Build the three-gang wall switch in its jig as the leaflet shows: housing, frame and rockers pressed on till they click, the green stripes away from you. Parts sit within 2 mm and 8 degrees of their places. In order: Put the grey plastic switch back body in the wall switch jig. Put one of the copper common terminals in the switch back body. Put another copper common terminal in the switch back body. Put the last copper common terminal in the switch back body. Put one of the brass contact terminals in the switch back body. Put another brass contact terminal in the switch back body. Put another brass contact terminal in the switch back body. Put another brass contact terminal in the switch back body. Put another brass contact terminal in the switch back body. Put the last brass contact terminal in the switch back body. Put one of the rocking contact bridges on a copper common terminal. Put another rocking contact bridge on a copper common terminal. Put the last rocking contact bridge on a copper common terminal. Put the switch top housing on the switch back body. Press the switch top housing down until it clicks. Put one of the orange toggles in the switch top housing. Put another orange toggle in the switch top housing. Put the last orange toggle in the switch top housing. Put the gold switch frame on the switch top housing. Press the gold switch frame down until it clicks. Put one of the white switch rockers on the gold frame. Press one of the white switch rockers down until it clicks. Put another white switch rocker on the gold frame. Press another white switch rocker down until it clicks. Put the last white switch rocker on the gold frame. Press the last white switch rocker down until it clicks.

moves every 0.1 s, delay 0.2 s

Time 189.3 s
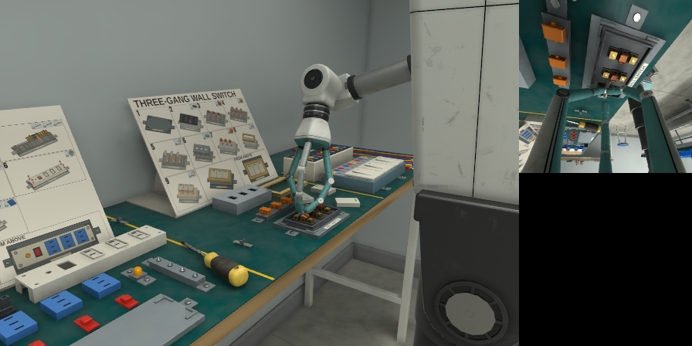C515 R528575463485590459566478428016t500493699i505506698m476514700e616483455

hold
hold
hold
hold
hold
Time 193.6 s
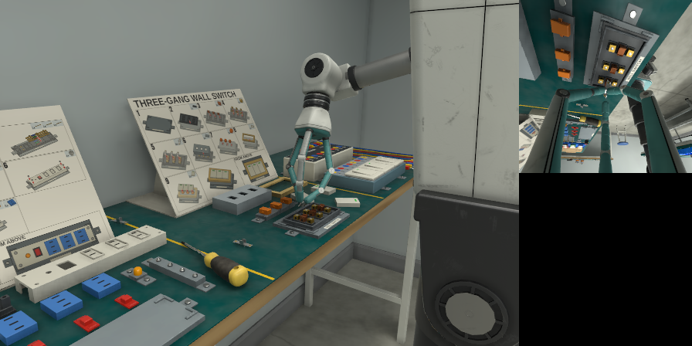C515 R528569463485590459566478428016t500493699i505506698m476514700e617481455

R491499479506502504500
R490499476509502506500
R489499473512503508500
R489499471514503509500
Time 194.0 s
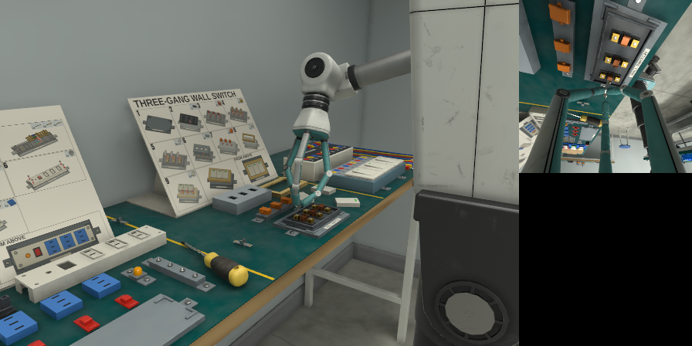C515 R524569457481591464565485426016t500493699i505506698m476514700e619478455

R488499470515504511500
R489500470516504512500
R489501470516504512500
R489503469515504512500
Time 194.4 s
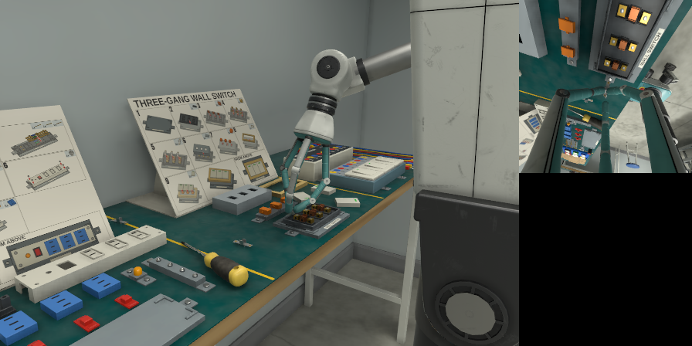C515 R520570450469593482563505422016t500493699i505506698m476514700e625470453

R489506470514504512500
R491510475513503512500
R493513480511502510500
R495515487508501508500
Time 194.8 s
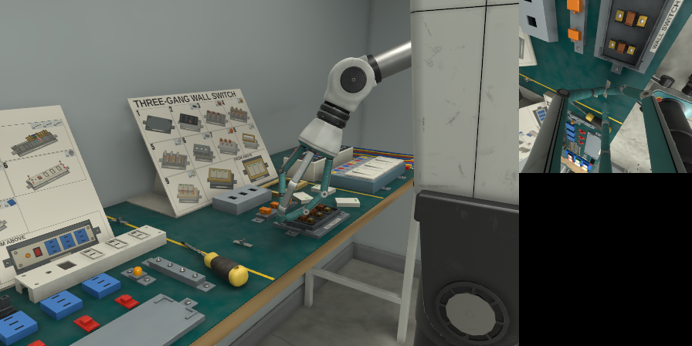C515 R516572441456590499557527422016t500493699i505506698m476514700e627467452

R497516492506501505500
R500515496
R500511498
R500506498
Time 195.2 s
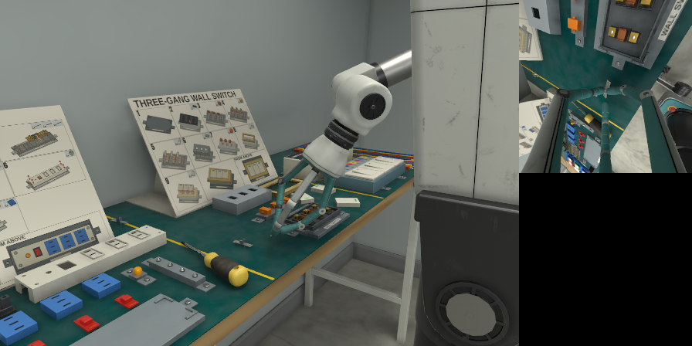C515 R514577439449586507553537424016t500493699i505506698m476514700e626471452

hold
hold
hold
hold
